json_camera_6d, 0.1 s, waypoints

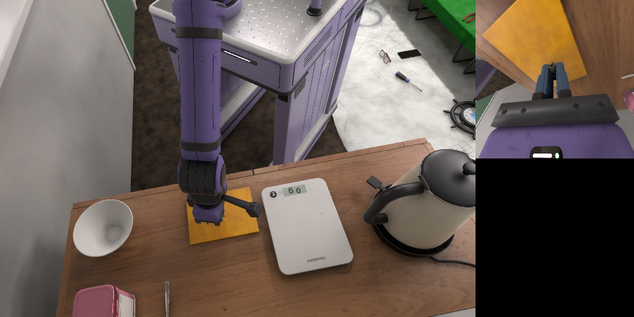R -53 129 705, 7 54 84, -16 84 -53, 10. Camera 713, -7 -54 -84
{"arm": {"position": [-0.053, 0.129, 0.705], "rotation": [0.985, 0.098, -0.142, -0.159, 0.836, -0.525], "gripper": 0.010}}

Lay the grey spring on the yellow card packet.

{"arm": {"position": [-0.045, 0.125, 0.724], "rotation": [0.995, -0.096, -0.022, 0.069, 0.838, -0.541], "gripper": 0.000}}
